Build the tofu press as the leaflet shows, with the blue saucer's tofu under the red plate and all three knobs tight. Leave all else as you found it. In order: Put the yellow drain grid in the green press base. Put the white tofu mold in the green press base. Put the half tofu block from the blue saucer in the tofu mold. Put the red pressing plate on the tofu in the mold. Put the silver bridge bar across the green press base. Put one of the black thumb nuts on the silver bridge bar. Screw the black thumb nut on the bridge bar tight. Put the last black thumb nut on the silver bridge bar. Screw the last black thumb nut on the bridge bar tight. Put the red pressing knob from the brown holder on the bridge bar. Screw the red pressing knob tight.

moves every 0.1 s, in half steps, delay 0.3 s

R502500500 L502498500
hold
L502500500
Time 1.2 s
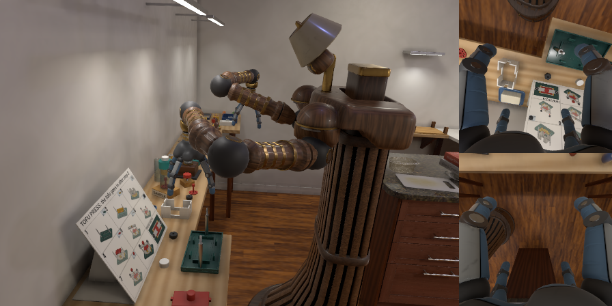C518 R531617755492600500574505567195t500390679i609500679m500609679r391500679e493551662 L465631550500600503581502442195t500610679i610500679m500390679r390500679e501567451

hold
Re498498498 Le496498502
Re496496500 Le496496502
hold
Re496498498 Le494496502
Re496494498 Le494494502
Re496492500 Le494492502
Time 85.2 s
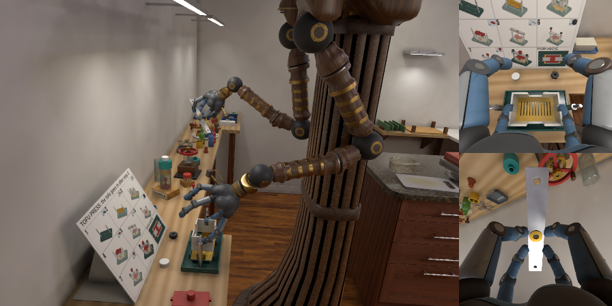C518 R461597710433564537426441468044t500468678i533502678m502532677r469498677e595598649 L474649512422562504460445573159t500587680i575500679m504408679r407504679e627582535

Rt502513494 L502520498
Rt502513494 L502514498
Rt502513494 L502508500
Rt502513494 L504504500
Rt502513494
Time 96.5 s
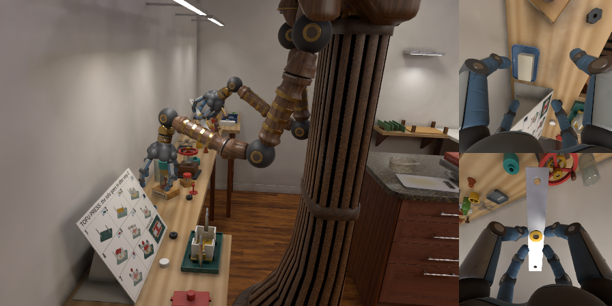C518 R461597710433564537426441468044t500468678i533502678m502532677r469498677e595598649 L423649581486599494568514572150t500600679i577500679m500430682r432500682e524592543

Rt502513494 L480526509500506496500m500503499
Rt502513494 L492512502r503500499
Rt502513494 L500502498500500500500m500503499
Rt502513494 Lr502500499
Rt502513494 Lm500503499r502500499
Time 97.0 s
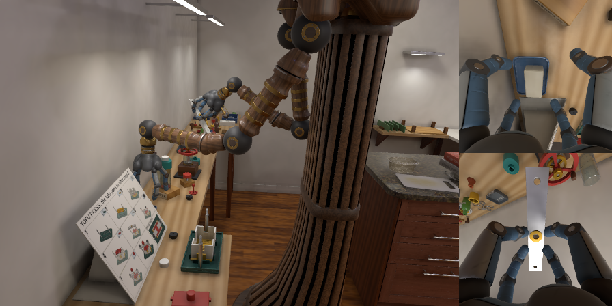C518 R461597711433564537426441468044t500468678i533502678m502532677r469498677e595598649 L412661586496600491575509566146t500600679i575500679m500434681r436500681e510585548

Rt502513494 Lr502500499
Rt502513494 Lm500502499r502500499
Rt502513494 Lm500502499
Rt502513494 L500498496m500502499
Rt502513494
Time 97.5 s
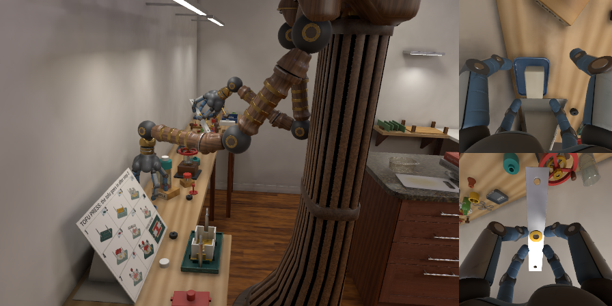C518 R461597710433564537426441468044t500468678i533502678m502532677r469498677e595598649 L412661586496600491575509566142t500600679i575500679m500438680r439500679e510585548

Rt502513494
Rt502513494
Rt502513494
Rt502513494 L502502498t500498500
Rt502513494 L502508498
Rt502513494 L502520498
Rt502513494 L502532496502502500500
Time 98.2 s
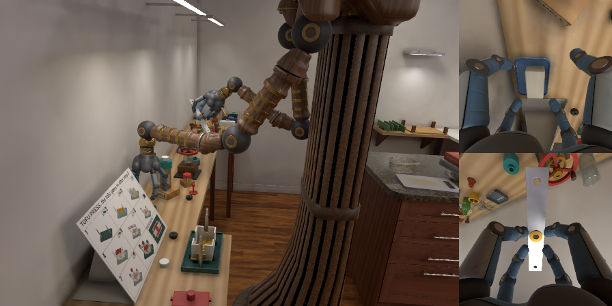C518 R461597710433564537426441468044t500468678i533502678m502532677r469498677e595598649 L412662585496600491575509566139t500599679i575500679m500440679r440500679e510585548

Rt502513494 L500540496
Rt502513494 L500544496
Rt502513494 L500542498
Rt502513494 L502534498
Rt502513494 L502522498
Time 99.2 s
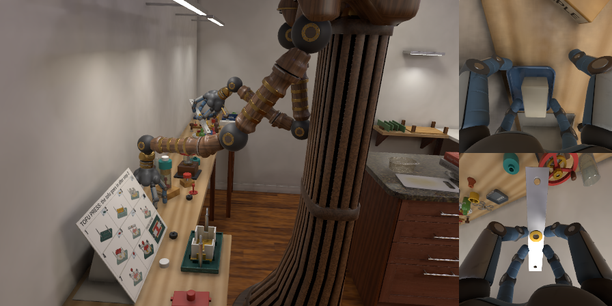C518 R461597710433564537426441468044t500468678i533502678m502532677r469498677e595598649 L411677585496600492575509565138t500598679i575500679m500440679r440500679e507583549

Rt502513494
Rt502513494 Lm500505502r505500502
Rt502513494
Rt502513494 Lm500506501r506500501
Rt502513494 Lm500508500r508500500
Rt502513494 Lm500509500r509500500
Rt502513494 Lm500509499r509500499
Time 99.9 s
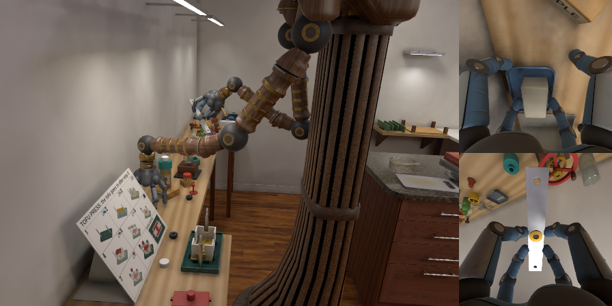C518 R461597710433564537426441468044t500468678i533502678m502532677r469498677e595598649 L411677585496600492575509565133t500598679i575500679m500445680r445500680e507583549

Rt502513494 Lm500509499r509500499
Rt502513494 Lm499510499r510499499
Rt502513494 Lm498510499r509498499
Rt502513494 Lm497509498r509498498
Rt502513494
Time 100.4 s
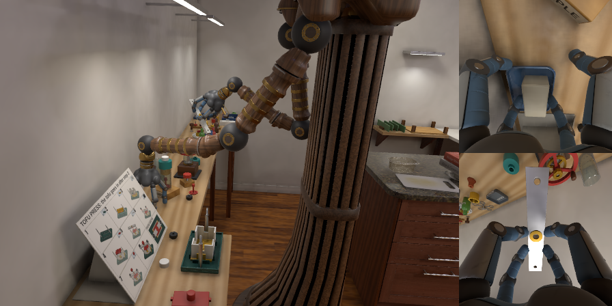C518 R461597710433564537426441468044t500468678i533502678m502532677r469498677e595598649 L411677585496600492575509565125t500598679i575500679m503453681r453502680e507583549

Rt502513494 Lm497508498r508497498
Rt502513494
Rt502513494 L502496498
Rt502513494 L502492498
Rt502513494 L502484498
Rt502513494 L502474498
Rt502513494 L502464498
Rt502513494 L504456496
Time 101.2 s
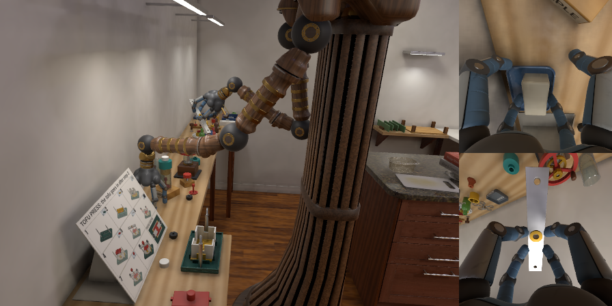C518 R461597710433564537426441468044t500468678i533502678m502532677r469498677e595598649 L411677585496600492575508565122t500598679i575500679m504456680r456504680e508583549

Rt502513494 L502448496
Rt502513494 L502442498
Rt502513494 L502440498
Rt502513494 L502438498
Rt502513494 L502438498
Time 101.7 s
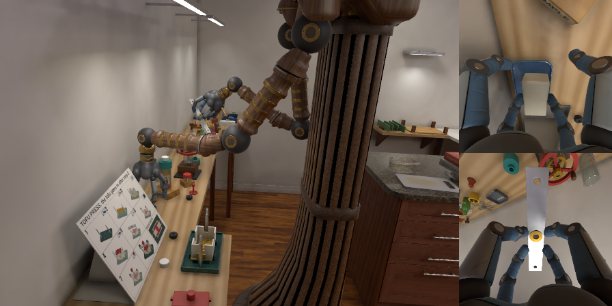C518 R461597710433564537426441468044t500468678i533502678m502532677r469498677e595598649 L411666585495600492575509565121t500598679i575500679m504457680r456504680e510585548

Rt502513494 L502436498
Rt502513494 L504438498
Rt502513494 L504438496
Rt502513494 L508442494
Rt502513494 L514446493
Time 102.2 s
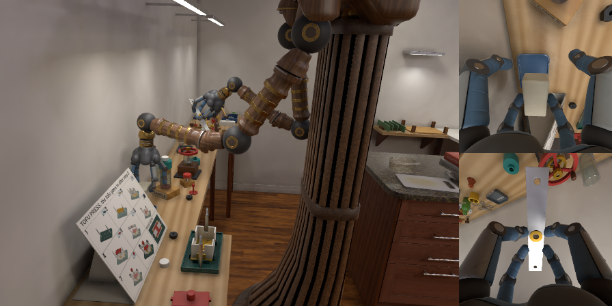C518 R461597710433564537426441468044t500468678i533502678m502532677r469498677e595598649 L412649585495600492575509565121t500598679i575500679m504457680r456504680e510585547

Rt502513494 L527456489
Rt502513494 L537466484
Rt502513494 L547474478
Rt502513494 L557482473
Rt502513494 L568490469
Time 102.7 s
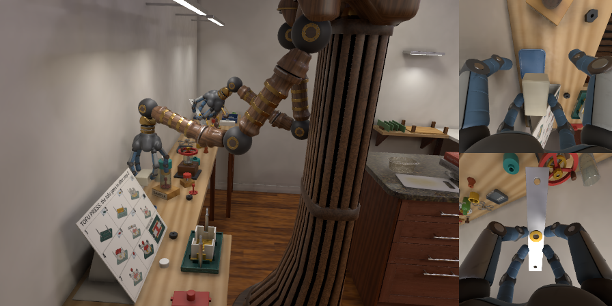C518 R461597711433564537426441468044t500468678i533502678m502532677r469498677e595598649 L416636584495600492575509565121t500598679i575500679m504457680r456504680e513587546

Rt502513494 L574498468
Rt502513494 L578502466
Rt502513494 L578502464
Rt502513494 L564500467
Rt502513494 L537500480
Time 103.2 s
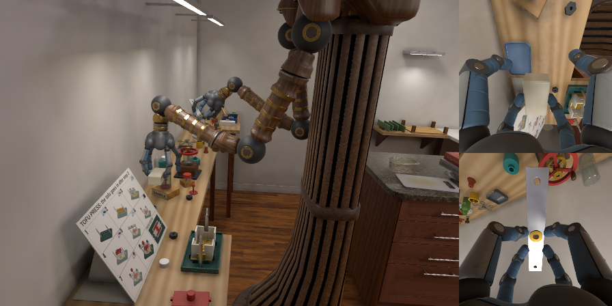C518 R461597710433564537426441468044t500468678i533502678m502532677r469498677e595598649 L433633576495600493575509565121t500598679i575500679m504457680r456504680e530595541

Rt502513494 L519500489498500496500
Rt502513494 L512500493
Rt502513494 L510498492
Rt502513494 L512498493
Rt502513494 L514498493
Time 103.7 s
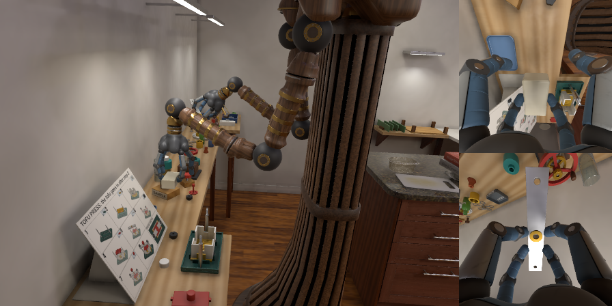C518 R461597710433564537426441468044t500468678i533502678m502532677r469498677e595598649 L445633570496600492575508565121t500598679i575500679m504457680r456504680e539597538

Rt502513494 L514498491
Rt502513494 L514498491
Rt502513494 L512498493e512500507
Rt502513494 L512496495e513500515
Rt502513494 L512496497e513502515
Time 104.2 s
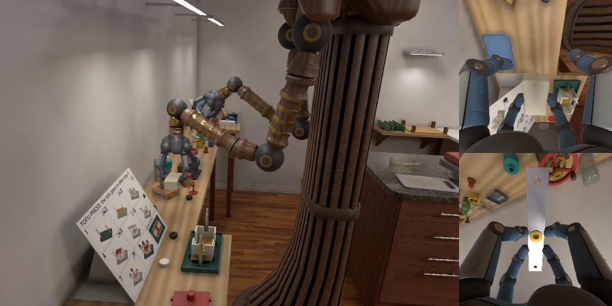C518 R461597710433564537426441468044t500468678i533502678m502532677r469498677e595598649 L448633568497600492575508565121t500598679i575500679m504457680r456504680e542598537

Rt502513494 L514500493e513502513
Rt502513494 L515500489e514502511
Rt502513494 L512498491e511502513
Rt502513494 L510496492e509500512
Rt502513494 L510498492e509500512
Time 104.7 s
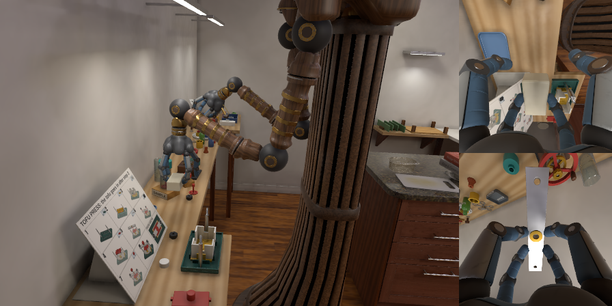C518 R461597710433564537426441468044t500468678i533502678m502532677r469498677e595598649 L451634567497600492575508565121t500598679i575500679m504457680r456504680e546599540

Rt502513494 L512500491e512500511
Rt502513494 L512500491e512500511
Rt502513494 L512496493e510500510
Rt502513494 L512496493e510500508
Rt502513494 L512498491e510500508
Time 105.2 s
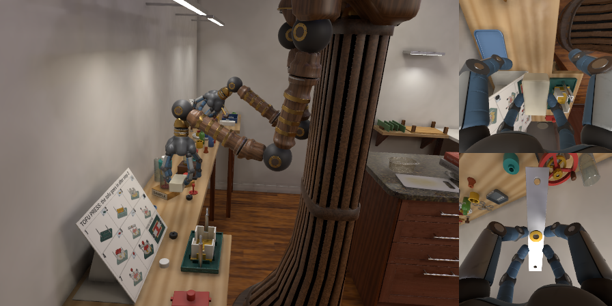C518 R461597710433564537426441468044t500468678i533502678m502532677r469498677e595598649 L453634565497600492575508565121t500598679i575500679m504457680r456504680e550599543

Rt502513494 L512500491e510500508
Rt502513494 L512498491e508500508
Rt502513494 L512498493e508500510
Rt502513494 L512498493e508500510
Rt502513494 L512498493e508500510
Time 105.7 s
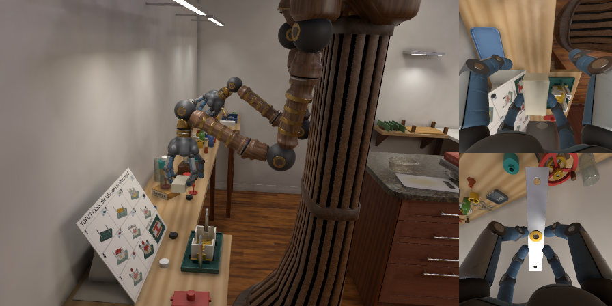C518 R461597710433564537426441468044t500468678i533502678m502532677r469498677e595598649 L456634563497600492575508565121t500598679i575500679m504457680r456504680e553599543

Rt502513494 L512498491e510500508
Rt502513494 L514498491e512500511
Rt502513494 L517498489e514500511
Rt502513494 L519498487e517498515
Rt502513494 L517496487e522494541
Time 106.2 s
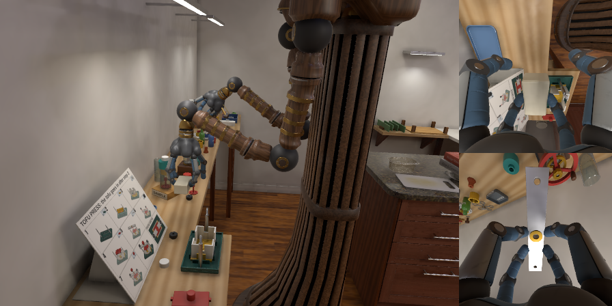C518 R461597710433564537426441468044t500468678i533502678m502532677r469498677e595598649 L458634561497600492575508565121t500598679i575500679m504457680r456504680e556600543

Rt502513494 L519498487e529490567
Rt502513494 L523502485e530488574
Rt502513494 L521500485e527484569
Rt502513494 L519498485e521482567
Rt502513494 L527500477e524476577
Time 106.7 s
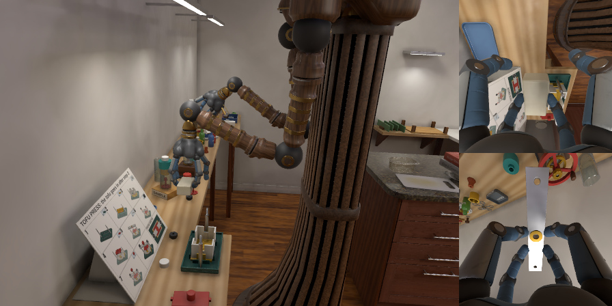C518 R461597710433564537426441468044t500468678i533502678m502532677r469498677e595598649 L462634558497600493575507565121t500598679i575500679m504457680r456504680e563598556

Rt502513494 L544500462e534464594
Rt502513494 L557500449498500498500e535456596
Rt502513494 L561502441e528458581
Rt502513494 L557502437e517462569
Rt502513494 L545502432496498498500e497466560
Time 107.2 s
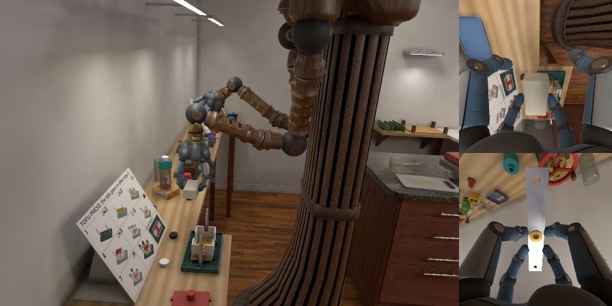C518 R461597710433564537426441468044t500468678i533502678m502532677r469498677e595598649 L471635552497600493575507565121t500598679i575500679m504457680r456504680e573590579

Rt502513494 L533504430e478470551
Rt502513494 L523506431e462476542
Rt502513494 L515510435496500498500e454480534
Rt502513494 L507518442e453484524
Rt502513494 L500526452e455488516
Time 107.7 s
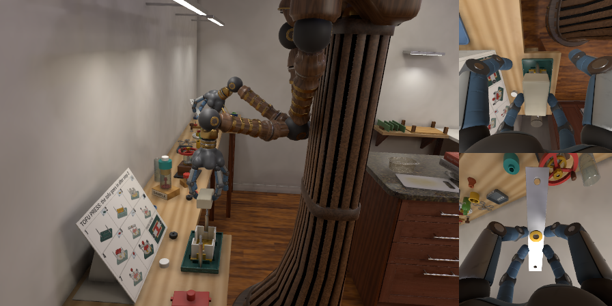C518 R461597710433564537426441468044t500468678i533502678m502532677r469498677e595598649 L483637534499600492575506565121t500598679i575500679m504457680r456504680e571581595

Rt502513494 L496532464e457488514
Rt502513494 L495538474e465490512
Rt502513494 L497542484e482496503
Rt502513494 L500540494
Rt502513494 L502534498
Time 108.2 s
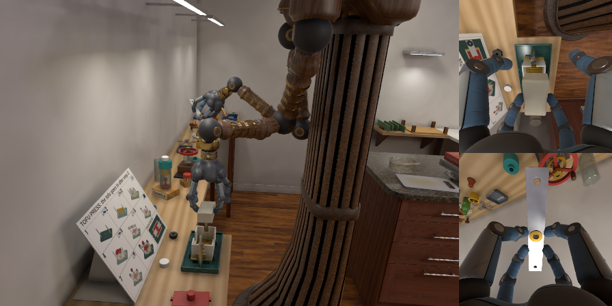C518 R461597710433564537426441468044t500468678i533502678m502532677r469498677e595598649 L484644522500600491576506565121t500598679i575500679m504457680r456504680e559577599

Rt502513494 L502526498
Rt502513494 L502518498
Rt502513494 L502510498
Rt502513494
Rt502513494
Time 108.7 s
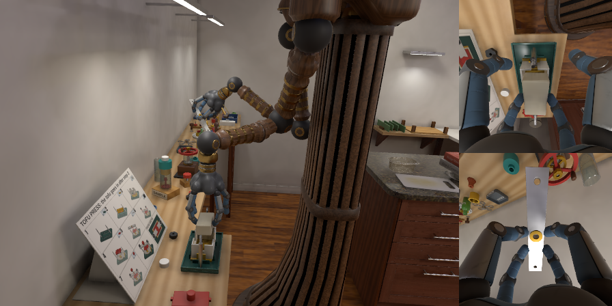C518 R461597710433564537426441468044t500468678i533502678m502532677r469498677e595598649 L483654521500600491576506565121t500598679i575500679m504457680r456504680e558578599

Rt502513494
Rt502513494
Rt502513494
Rt502513494 L502500496
Rt502513494
Rt502513494 L500502494500498502500
Rt502513494 L500504492
Rt502513494 L500506492500498502500
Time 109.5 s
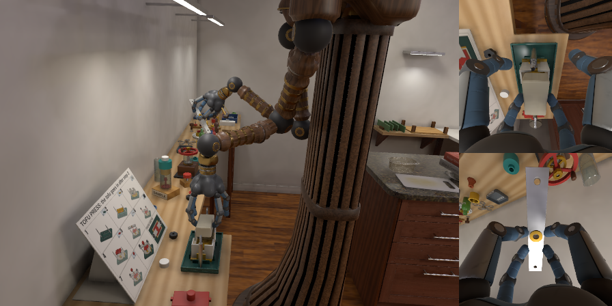C518 R461597710433564537426441468044t500468678i533502678m502532677r469498677e595598649 L483655520500600491576506565121t500598679i575500679m504457680r456504680e558578598

Rt502513494 L502508492500498504500
Rt502513494 L502512492
Rt502513494 L502518494
Rt502513494 L500524496500500502500
Rt502513494 L500530498
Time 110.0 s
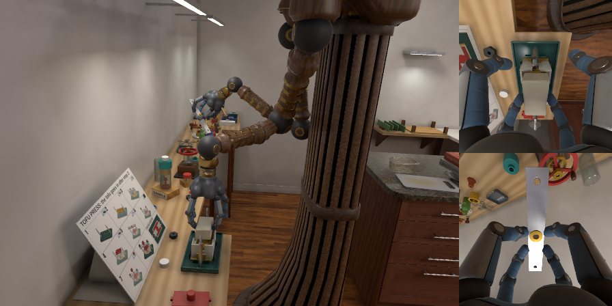C518 R461597710433564537426441468044t500468678i533502678m502532677r469498677e595598649 L483657519498600491574508567121t500598679i575500679m504457680r456504680e558578598

Rt502513494 L502532498e504508490
Rt502513494 L504534496
Rt502513494 L504530496
Rt502513494 L502524498
Rt502513494 L502518498
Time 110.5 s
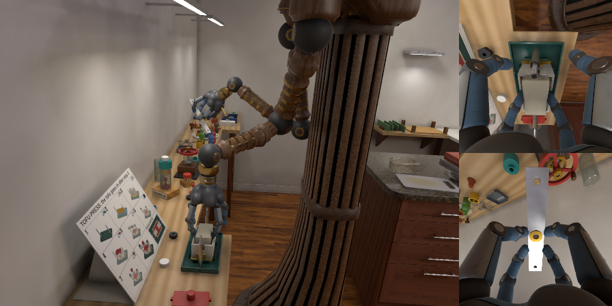C518 R461597710433564537426441468044t500468678i533502678m502532677r469498677e595598649 L483666519497600491574508567121t500598679i575500679m504457680r456504680e559580596

Rt502513494 L502512498
Rt502513494 L502506498
Rt502513494 L502502498
Rt502513494
Rt502513494 Lr510494497
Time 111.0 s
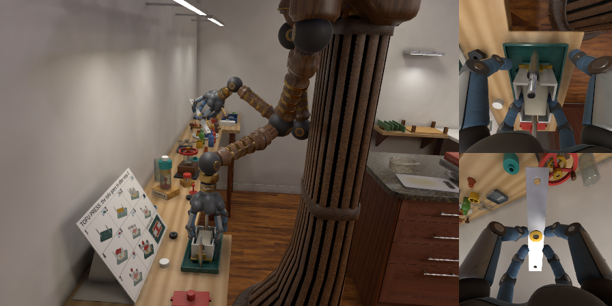C518 R461597710433564537426441468044t500468678i533502678m502532677r469498677e595598649 L483671519497600491574508567121t500598679i575500679m504457680r456504680e558580595

Rt502513494 Lr512491496
Rt502513494 Lr513491496
Rt502513494 Lr509494498
Rt502513494 Lr505497499
Rt502513494 Lr504498499
Rt502513494 Lm494495499r494499499
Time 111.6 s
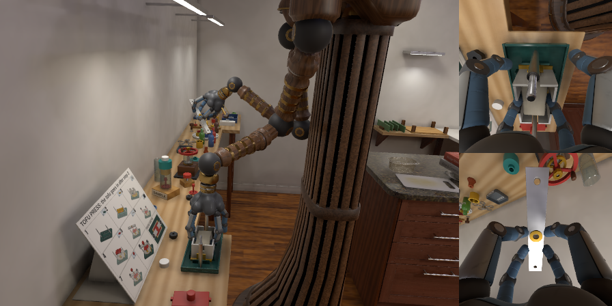C518 R461597710433564537426441468044t500468678i533502678m502532677r469498677e595598649 L483672519497600491574508567122t500598679i575500679m506456681r459503680e558580595

Rt502513494
Rt502513494 Lm496495499r495497499
Rt502513494 Lm498494498r493498499
Rt502513494 L502500498m499494499r492499500
Rt502513494 Lm499494499r493499500
Rt502513494
Rt502513494
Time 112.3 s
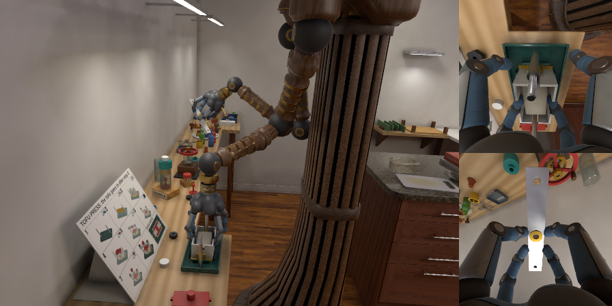C518 R461597710433564537426441468044t500468678i533502678m502532677r469498677e595598649 L483672519497600491574509567130t500598679i575500679m500448679r449501679e558580595

Rt502513494
Rt502513494
Rt502513494
Rt502513494
Rt502513494
Rt502513494 L502496498t500484500i496500500m500504500r506499499
Rt502513494 L502486498t500478500i490500500m500510500r511499499
Rt502513494 L502470498t500479500i488500500m500511500r513500500
Rt502513494 L502452498t500485500i488500500m500511500r512500500e502494506
